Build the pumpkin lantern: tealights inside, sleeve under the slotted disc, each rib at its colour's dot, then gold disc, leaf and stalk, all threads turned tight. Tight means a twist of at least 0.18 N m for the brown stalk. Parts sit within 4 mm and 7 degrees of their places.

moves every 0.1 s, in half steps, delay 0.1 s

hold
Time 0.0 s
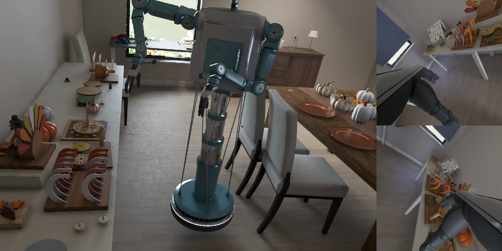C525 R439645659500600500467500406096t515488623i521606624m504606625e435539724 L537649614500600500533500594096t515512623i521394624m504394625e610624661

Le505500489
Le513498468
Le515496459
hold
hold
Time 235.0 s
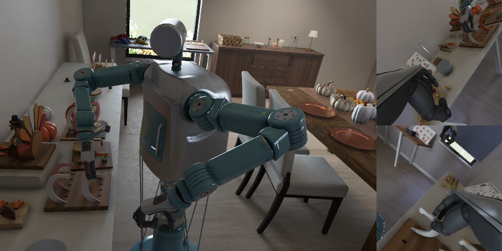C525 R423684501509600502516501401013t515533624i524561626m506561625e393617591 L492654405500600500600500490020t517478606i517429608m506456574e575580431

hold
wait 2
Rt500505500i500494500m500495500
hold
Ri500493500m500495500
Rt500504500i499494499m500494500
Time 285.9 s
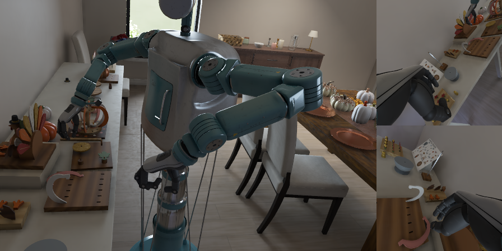C525 R390664534506600496447500415013t515533624i523561626m506561625e408593626 L492622406500600500600500490020t517478606i517429608m506456574e577552430

R501512395499424498500
R500516392501428498500
R501518388500432500500
R503528387498444499500
R505540396499458498500
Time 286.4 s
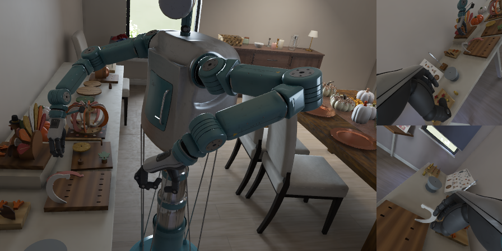C525 R389669506509600501506500400013t515533624i523561626m506561625e401595593 L492622405500600500600500490020t517478606i517429608m506456574e577552430

R505548427500476500500
R504548464499490502500
R500534492
hold
hold
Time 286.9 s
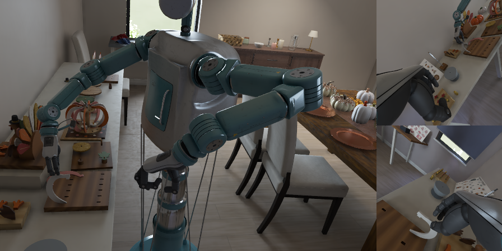C525 R390678496509600501517500401013t515533624i523561626m506561625e406602578 L492622406500600500600500490020t517478606i517429608m506456574e577552430

hold
hold
hold
hold
hold
R499514498
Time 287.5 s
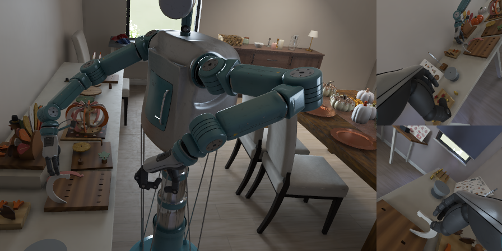C525 R390678496509600501517500401013t515533624i523561626m506561625e406602578 L492622406500600500600500490020t517478606i517429608m506456574e577552430

R499526498
R501530498
R500526500
R502516501
R500506500
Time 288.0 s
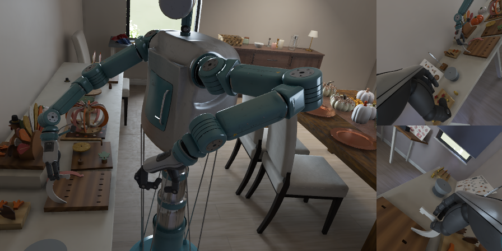C525 R390684496509600501517500401013t515533624i523561626m506561625e409606575 L492622406500600500600500490020t517478606i517429608m506456574e577552430

hold
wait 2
Rt500505500i500494500m500496500
hold
Rt500505500i500493499m500495500
Rt500504500i500493499m500495500
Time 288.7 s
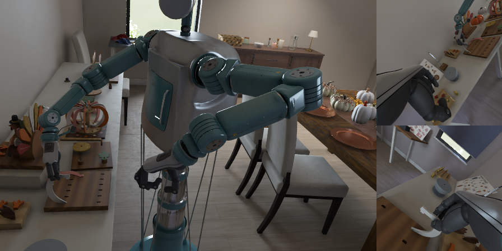C525 R390684496509600501517500401004t515537624i524555626m506557625e409606575 L492622406500600500600500490020t517478606i517429608m506456574e577552430

Rt500499500i500499500m500495500
Rt500501500i500499500m500497500
Rt500506498i499498499m500500499
Rt501512496i499495498m500499498
Rt501513496i499494498m499497498
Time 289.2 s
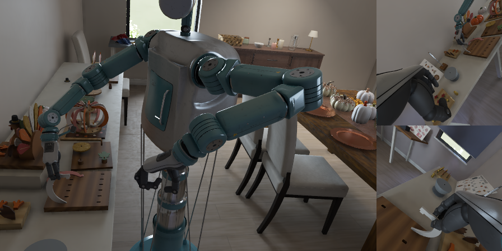C525 R390684496509600501517500401001t515538624i524554626m507555625e409606575 L492622406500600500600500490020t517478606i517429608m506456574e577552430

Rm499496498
R500494500t501510497m499495498
R498486499
R498484499
hold
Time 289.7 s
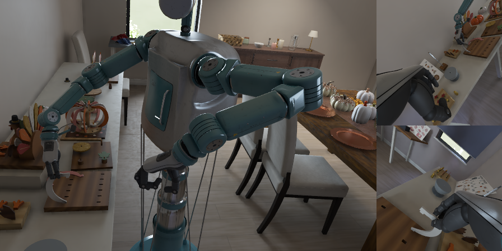C525 R390682496509600501517500401001t515538624i524554626m506554625e408605576 L492622406500600500600500490020t517478606i517429608m506456574e577552430

hold
hold
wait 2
R498480499
R496458501e479472515
R493442517500504500500e469460537
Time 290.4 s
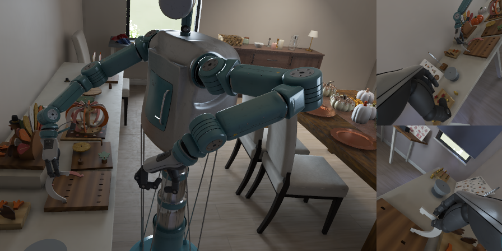C525 R389678496509600501516500401001t515538624i524554626m506554625e406602578 L492622406500600501600500490020t517478606i517429608m506456574e577552430

R493438535500510500500
R491440566500526500500
R492446591500544500500
R497458596500556500500
R502468585501562498500e506474609
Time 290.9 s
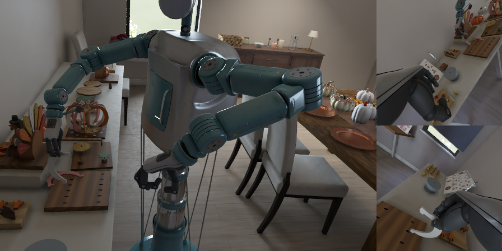C525 R387663513508600499488500401001t515538624i524554626m506554625e399589603 L492622406500600501600500490020t517478606i517429608m506456574e577552430

R503474580501568498500
R499476582500574500500
R496476586499578502500
R495478588499578502500
R496478586499578502500
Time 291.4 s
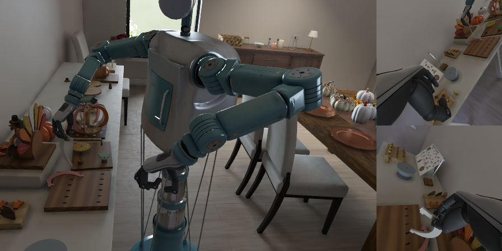C525 R387656538504600494425499434001t515538624i524554626m506554625e407590626 L492622406500600501600500490020t517478606i517429608m506456574e577552430

R496480586501576502500
R498482586502576501500e518492532
R498486586502576501500
R497488588502576501500
R497488588504578499500
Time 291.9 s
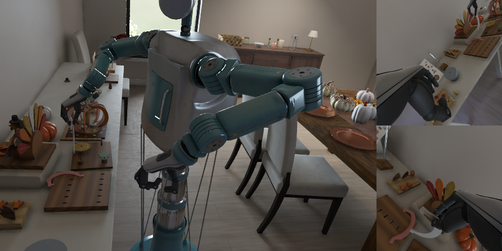C525 R387652558499600493401498489001t515538624i524554626m506554625e413589636 L492622406500600501600500490020t517478606i517429608m506456574e577552430

R497490588504578499500
R498492586504576499500
R497492588502576499500
R497494588502576499500e505488512
R497496588504578499500i498493497m500496498e503486511
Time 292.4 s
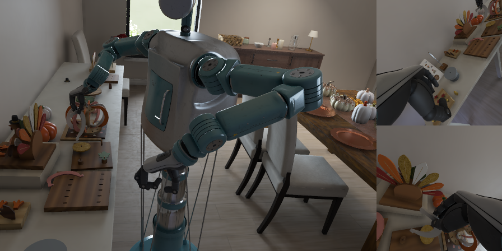C525 R386649584496600497420498560001t515538624i524554626m506554625e416587640 L492622406500600500600500490020t517478606i517429608m506456574e577552430

R495496588505578497500
R495496588503576497500
R495498588502576499500
R497500588502576499500
R495500588502576499500
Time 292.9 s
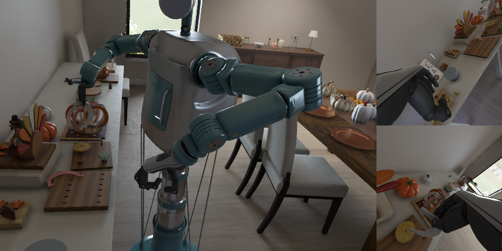C525 R385649607497600502477498597000t515538624i524553625m506554625e418583644 L492622406500600501600500490020t517478606i517429608m506456574e577552430

R495502590501576498500
R495504590501576498500
R495508590501576498500
R493512589501574496500
R492518591501574498500
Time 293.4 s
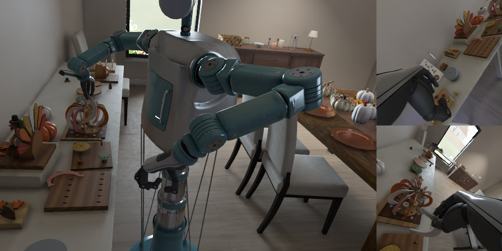C525 R384651630501600503544497590000t515538624i524553625m506554625e422578649 L492622406500600501600500490020t517478606i517429608m506456574e577552430

R493526597501572498500
R491542597501560498500
R488560590501544498500
R489580565502526501500
R488592538
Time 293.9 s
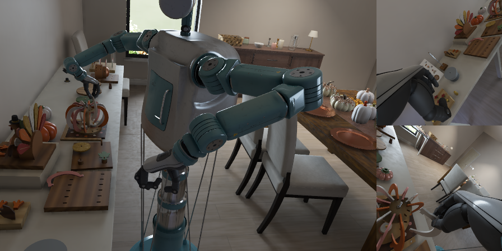C525 R382663651504600502577496564000t515538624i524553625m506554625e422582648 L492622406500600500600500490020t517478606i517429608m506456574e577552430

R491584516502502501500
R494562507
R497538503
R498520501
R498508499
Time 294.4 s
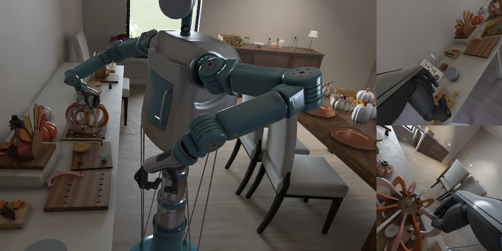C525 R381678653504600503577496563000t515538624i524553625m506554625e419592641 L492622406500600500600500490020t517478606i517429608m506456574e577552430

hold
R500500500
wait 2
R498502499498504499500
R498502501498506499500
R498502501498508499500
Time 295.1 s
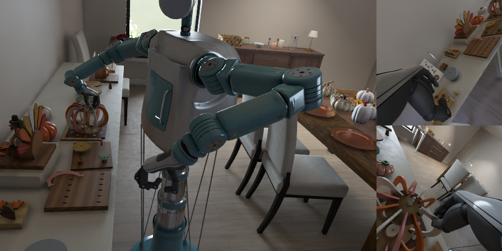C525 R381678653504600502579496562000t515538624i524553625m506554625e419592641 L492622406500600500600500490020t517478606i517429608m506456574e577552430

R498502501498508499500
R498504501500506500500
R498506501
R500508500
R500510500
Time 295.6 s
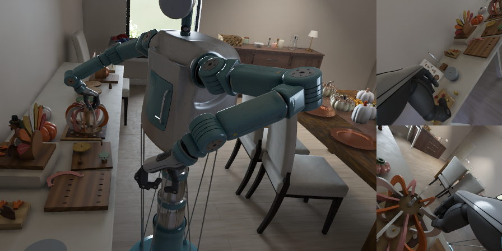C525 R380680653504600501581496558000t515538624i524553625m506554625e418594639 L492622406500600500600500490020t517478606i517429608m506456574e577552430

R500508500
R500504500
hold
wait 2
R500502500
R500504500
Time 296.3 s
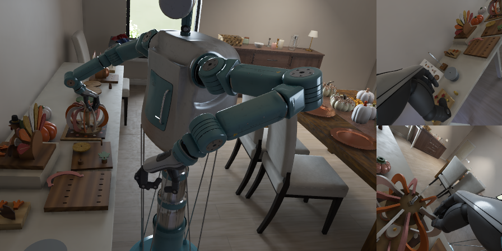C525 R380681654504600501581496558000t515538624i524553625m506554625e418595638 L492622406500600500600500490020t517478606i517429608m506456574e577552430

R500508500
R500510500
R501512498
R500510500
R500506500
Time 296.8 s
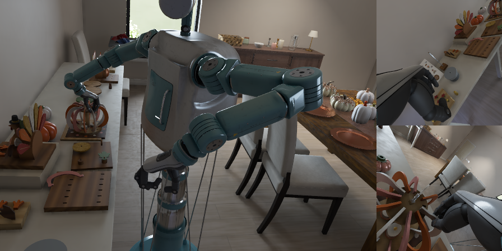C525 R380683653504600501581496558000t515538624i524553625m506554625e418597637 L492622406500600500600500490020t517478606i517429608m506456574e577552430

hold
R500502500
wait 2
R500500500t501508497i499496498
Rt500503499i500499499m500499499
R500498500t500499500i500501500m500501500
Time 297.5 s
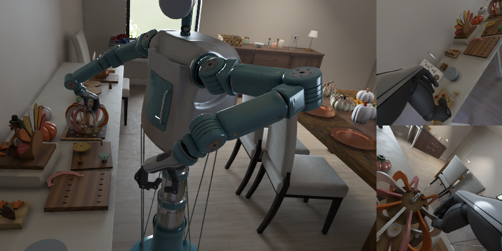C525 R380683653504600501581496558001t515538624i524554625m506555625e418597636 L492622406500600500600500490020t517478606i517429608m506456574e577552430

Rt500499500i500501500m500502500
R500496500t500498500i500502500m500502500
R500492500t500498500i500502500m500502500
R500472500t500496500i500506500m500504500
R500448500i500505500
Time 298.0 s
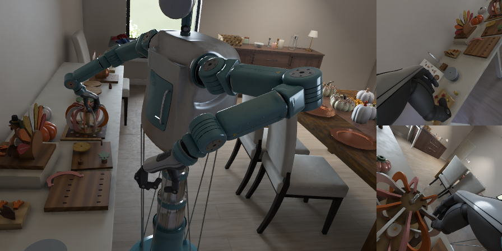C525 R380681653504600501581496558008t515535625i524557625m506558625e418595638 L492622406500600500600500490020t517478606i517429608m506456574e577552430

R501422498
R501412490500496500500
R503426459500478500500
R503454428498456499500
R504478416498436499500
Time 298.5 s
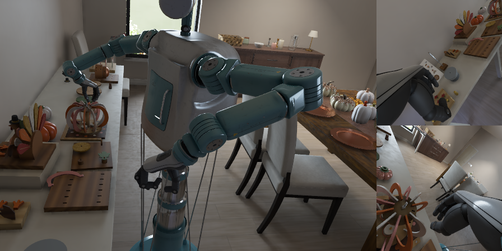C525 R381663646503600502571497571013t515532624i524561625m506560625e421583647 L492622406500600500600500490020t517478606i517429608m506456574e577552430

R505494421500424500500e501490504
R505502427500420500500e499492502
R505506429498418499500
R505508429498418499500
R506510431498418499500
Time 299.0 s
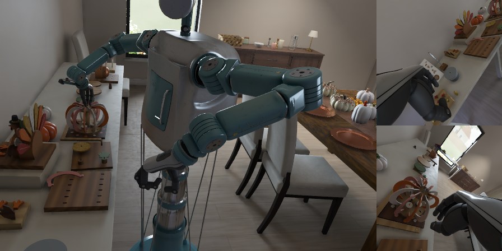C525 R381663624501600503500497600013t515532624i524561625m506560625e421582647 L492622406500600500600500490020t517478606i517429608m506456574e577552430

R504512431498418499500
R504512433498420499500
R506514433498420499500
R506514433498418501500
R504514433498418501500
